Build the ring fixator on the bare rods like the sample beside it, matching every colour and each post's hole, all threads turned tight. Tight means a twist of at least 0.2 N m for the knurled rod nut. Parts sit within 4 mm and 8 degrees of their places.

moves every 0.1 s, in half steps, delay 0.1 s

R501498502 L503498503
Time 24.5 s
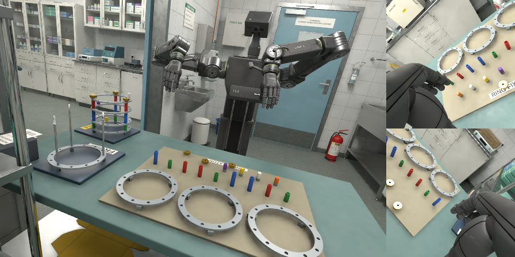C519 R486539487500600500489500401081t513490603i518589604m503590605r489590602l476588586e456512576 L575538461500600500511500599081t513510603i518411604m503410605r489410602l476412586e650475500

hold
Li501500500r500509501l500502501
Lm501500500r500536496l502520506
Li502500500m502500500r502553473l505545497
Lr502543457l506551473
Lr502519463l503531461
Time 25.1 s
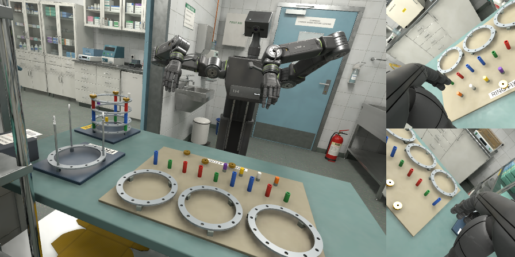C519 R486539487500600500489500401081t513490603i518589604m503590605r489590602l476588586e456512576 L575538461500600500511500599081t513510603i519411604m505410605r490458586l480448589e650475500

Ll501509472
Ll500500487
Lr500499496l501500495
hold
Ri501500500r500491501l500498501 Lr500500498
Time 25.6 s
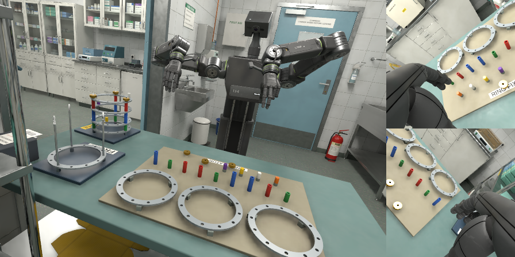C519 R486539487500600500489500401081t513490603i518589604m503590605r489590602l476588586e456512576 L575538461500600500511500599081t513511603i520411604m505410605r491467557l482468551e650475500

Rm501500500r500464495l502480506 Lr500500499
Ri502500500m502500500r502447472l505455497
Rr502458456l506449473
Rl503469461
Rr501497483l502491469
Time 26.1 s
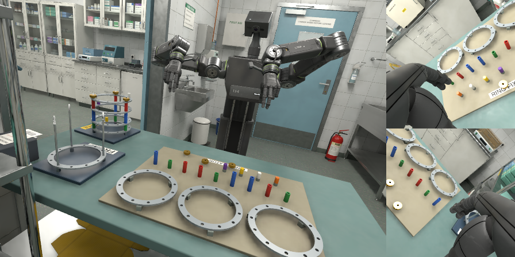C519 R486539487500600500489500401081t513490603i520589604m505590605r491533563l482532564e456512576 L575538461500600500511500599081t513511603i520411604m505410605r492466556l482468550e650475500

Rl500500489
Rr500501496l501500496
B501498498
Rl500501498 B504492494
Rr500500499 B507484488
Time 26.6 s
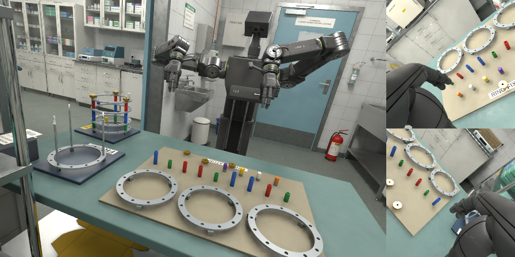C519 R485539487500600500488500401081t513489603i520589604m505590605r492534556l482532551e454512577 L573538461500600500512500599081t513511603i520411604m505410605r492466556l482468550e648475499

B511476481
B514468475
B517461470
L495500503 B519455466
B521449461
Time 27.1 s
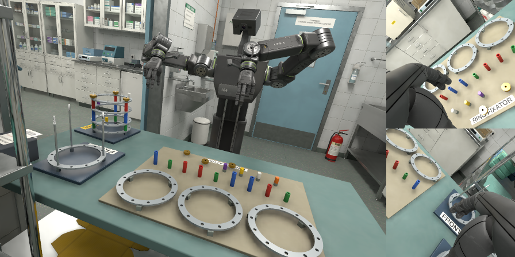C519 R456539492500600500478500402081t513489603i520589604m505590605r492534556l482533550e435512584 L541538457500600500522500598081t513511603i520411604m505410605r492466556l482468550e620476488

B523445458
B524441455
B525439453
B526437452
B526437452
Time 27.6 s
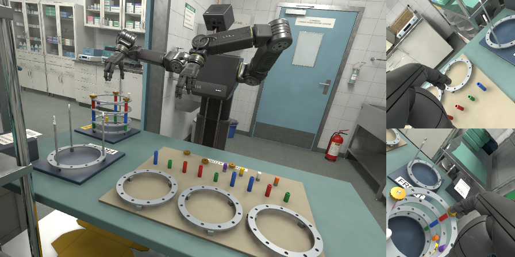C519 R407539508500600500462500408081t513489603i520589604m505590605r492534556l482533550e403512602 L485538459500600500538500592081t513511603i520411604m505410605r492466556l482468550e569475476

B525437452
B525439453
B524442456
B522447459
B520451462
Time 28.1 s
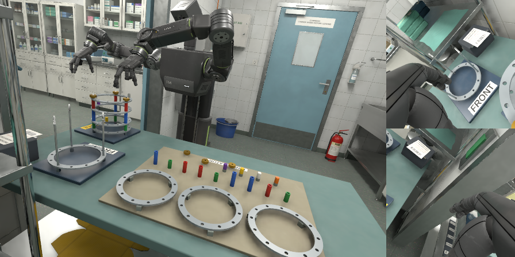C519 R362539532500600500446500416081t513489603i520589604m505590605r492534556l482533550e374512626 L430538471501600500553500585081t513511603i520411604m505410605r492466556l482468550e516475473

R508496500 B519457466
B516464472
B513471478
L507498497 B510478483
B506486489
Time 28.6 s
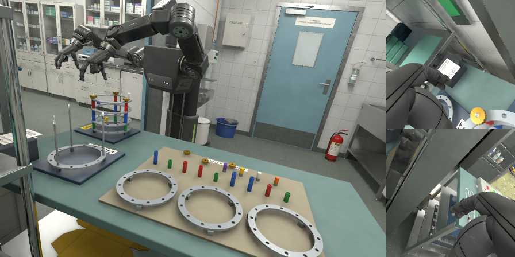C519 R338539550500600500438500421081t513489603i520589604m505590605r492534556l482533550e359512641 L400538481500600500562500579081t513511603i520411604m505410605r492466556l482468550e486475475

B502494495
hold
hold
hold
hold
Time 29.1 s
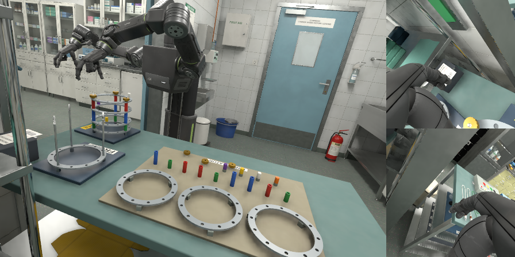C519 R337539551500600500438500422081t513489603i520589604m505590605r492534556l482533550e358512643 L399538482500600500562500578081t513511603i520411604m505410605r492466556l482468550e483476476

hold
hold
hold
hold
R502496492500494500500t500505501i500492501m500495500 L516502491t500495501i500508501m500505500
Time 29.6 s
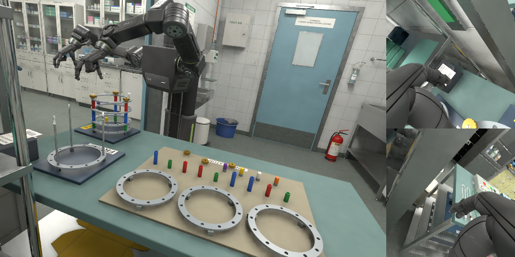C519 R337539551500600500438500422081t513489603i520589604m505590605r492534556l482533550e358512643 L398538482500600500562500578081t513511603i520411604m505410605r492466556l482468550e483476476

R496494481500488500500t500510501i500487501m500489500 L533508481501500502500t500490501i500513501m500511500
R491494459500476500500t500511501i500487500m500488500 L562522463503500505500t500489501i500513500m500512500
R489494440500466502500t500513500i500489500m500488500e480460454 L589534445505500505500t500487500i500511500m500512500
R487496423500458502500t500512500i500488500m500488500e475460441 L610542433504500507500t500488500i500512500m500512500
R486496417500452502500t500512500i500488500m500488500e473462430 L620548427506500508500t500488500i500512500m500512500
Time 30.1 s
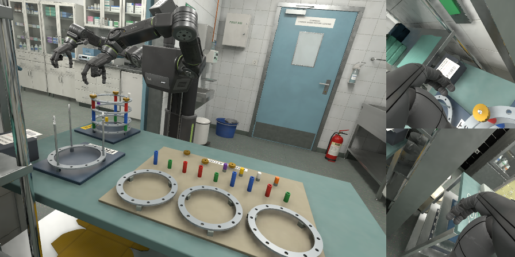C519 R334538543500600501452501412052t513506605i520570605m505572605r492534556l482533550e356506637 L410543474497600502562500578052t513494605i520430605m505428605r492466556l482468550e497480470

R483498414498450500500t500512500i500495500m500488500e473466422 L624550426506500508500t500488500i500512500m500512500
R481498413498448500500t500504500i500495500m500495500e476466418 L624550426507500506500t500489500i500505500m500511500
R480496409498450501500t500503500m500496500 L624550426507500506500t500492500i500505500m500505500
R480496401498450501500t500499500i500499500m500499500 L624550426505500505500t500497500m500504500e649590506
R479496386498458501500t501512498i500495499m500493498r500500499l500500499 L624552426504500507500t500497499m500503499e645602519
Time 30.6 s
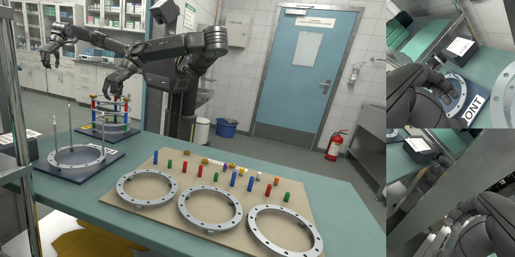C519 R330538525500600501485501401033t513515605i520561605m505562605r492534556l482533550e351499620 L434553459492599506563500578026t513480605i520442605m505441605r492466556l482468550e527493466

R480496372498466501500t500502500i500499500m500499500r500499500l501500500 L624552426504500507500t501485496i499508498m500509497r500500498l500499498e636602534
R491496360498476501500t500508498i500496499m500496499r500500499 L624552424504500507500t500496499i500502499m500502499r500500499l500499500
R508496358498484501500t499497501i500502501m500502501r500500501 L624552424506500508500t500503501i500498500m500498501r500500501
R531496359498488501500i500502500 L626552425507500506500r500500501l500500501
R552494366498490501500e526492369 L626550426505498505500
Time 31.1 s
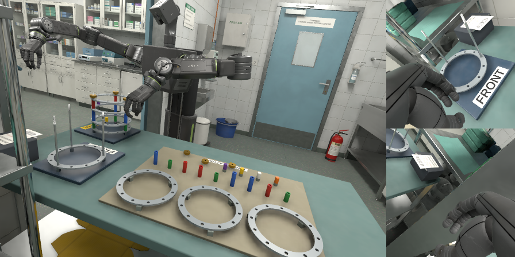C519 R328538501500600501502501400026t513521604i520559605m505559605r492534556l483533550e349496597 L456563445487599510563500578019t513476604i520444605m505444605r492467555l482467550e548509473

R575494380498490501500i500501500e531490386 L624550426505498505500
R596494395498490501500m500501500e534484407 L624550426504500507500
R614496416500490500500 L624550426504500507500
R626496433500492500500 L621552428504500507500
R635496449500492500500 L609558435503500505500
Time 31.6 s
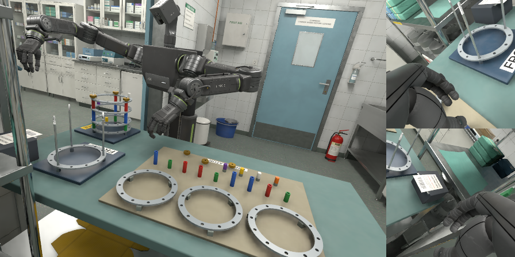C519 R348537477500600501509501400030t512518605i520561605m505561605r492534556l483533550e356493573 L483574429482597515563500578023t513478604i520443605m505443605r492466556l482467550e564521487

R640496461498490500500e529470464 L591562445503500505500
R643496469498490500500 L562562463
R643498476498490500500 L536556479
R640496479498490500500 L516538493
R634498482500492500500e540470460
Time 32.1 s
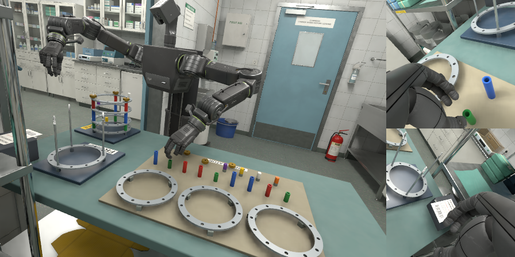C519 R374536470499600500515500401030t512518605i520561605m505561605r492534556l483533550e361488568 L495585421479596517563500578023t513478604i520443605m505443605r492466556l482467550e564521487

R610500486500492498500e537476463
R580502492
R546502496
R522500501
hold
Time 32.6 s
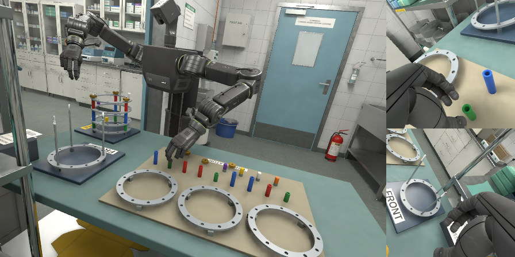C519 R392537467500600500519500402030t512518605i520561605m505561605r492534556l483533550e368483561 L496587421480597517563500578023t513478604i520443605m505443605r492466556l482467550e564521487

hold
hold
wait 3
R499498506 L499496504
L499494506
hold
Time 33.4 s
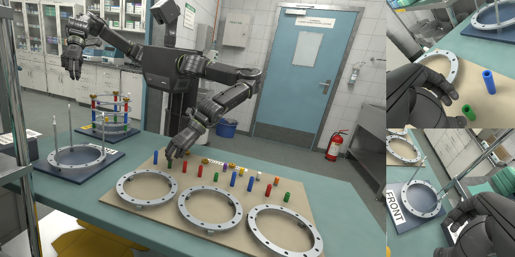C519 R392537467500600500519500402030t512518605i520561605m505561605r492534556l483533550e367483562 L496587421480597517563500578023t513478604i520443605m505443605r492466556l482467550e564521487

L499496504
R499498504
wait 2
R499498504 L492510508
L485520511
L485528511
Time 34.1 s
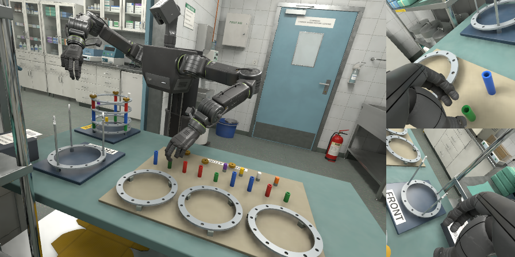C519 R392536467500600500519500402030t512518605i520561605m505561605r492534556l483533550e367483562 L495587421480597516563500578023t513478604i520443605m505443605r492466556l482467550e564521486

L492530508
L497524505
L499516504
L499508504
hold
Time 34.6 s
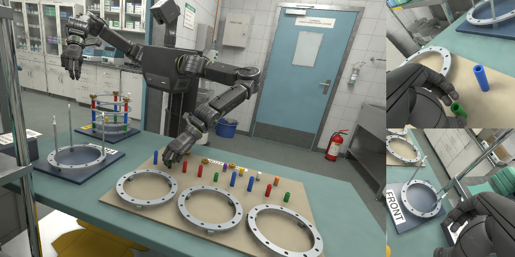C519 R392536467500600500519500402030t512518605i520561605m505561605r492534556l483533550e367483562 L493592422480597517563500578023t513478604i520443605m505443605r492466556l482467550e562521485

hold
Lt500496500i500501500m500502500
Lt500494500i500507500m500505500
Li500509500
Lt500495500i500504500m500505500
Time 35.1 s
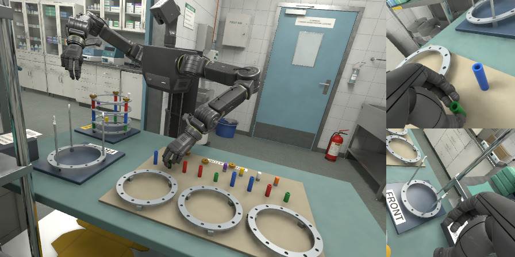C519 R392536467500600500519500402030t512518605i520561605m505561605r492534556l483533550e367483562 L493593422480597517563500578015t513474605i520447605m505446605r492466556l482467550e562521484

Lt500497500i500502500
Lt500496498m500502499r500500499
Lt500494498i500502499m500501499r500500498l500500498
Lt500496498r500500497
Lt500496499i499504499m500502499l501500498
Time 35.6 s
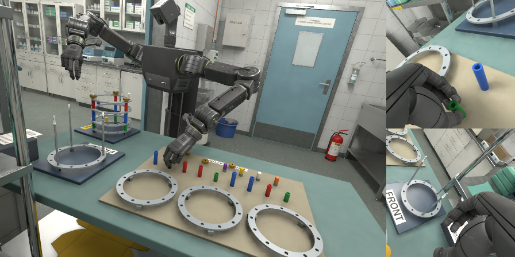C519 R392536467500600500519500402030t512518605i520561605m505561605r492534556l483533550e367483562 L493593422480597517563500578008t513470604i520450605m505450605r492467554l482467549e562521484

L500498502t501495499m500503499r500500498l501500498
Lt501494499i499504499r500500498
Lt501493498r500500498l500500498
Lr500500498l500500498
Li500504499m500503499r500500498
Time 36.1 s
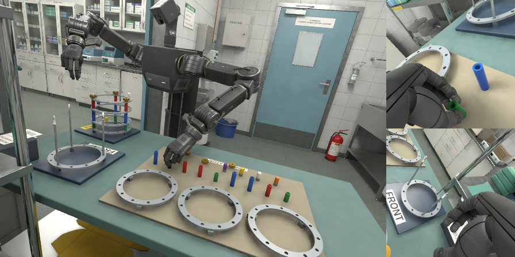C519 R392536467500600500519500402030t512518605i520561605m505561605r492534556l483533550e367483562 L493593422480597517563500578007t513470604i520451605m505451604r492467551l482467546e562521484

Lt501493498r500499498l500499498
Lr500499498
Lt501492498
L499490504r500499499l500499499
L499474504
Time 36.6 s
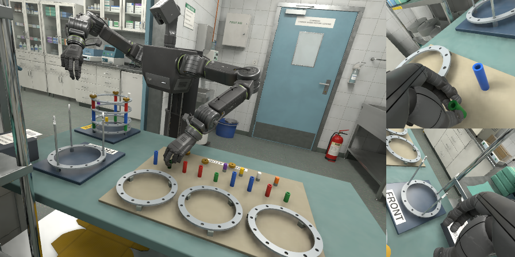C519 R392536467500600500519500402030t512518605i520561605m505561605r492534556l483533550e367483562 L493593422480597517563500578006t513470604i520451605m505451604r492466548l482466544e562521484

L491448504
L478416505498500500500
L453400508i498505498r500499499
L424398511497500497500
L400406514t501491497i499506498m500504498
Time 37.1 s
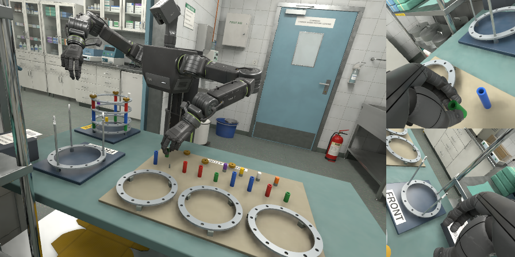C519 R392536467500600500519500402030t512518605i520561605m505561605r492534556l483533550e367483562 L489580423480597516563500578006t513470604i520451605m505451605r492465547l482465543e564521486

L386412513497500497500i499506498
L380416513497500497500
L378418515
L377420517497500497500
L375424516e411462442
